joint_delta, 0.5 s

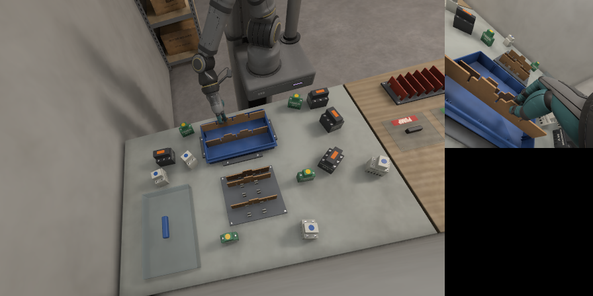R joints 40 6 -27 140 72 42 -118, 285 -222 98, 6 9 -99, 99 -10 6, 0, tips 13 32 104, 18 43 106, 4 45 104. Torso joints 536. Base. Camera 781 -211 773, -48 -5 -87, 19 97 -17

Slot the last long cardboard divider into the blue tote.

R501512503503521498477500t501507498i500499499m500498499
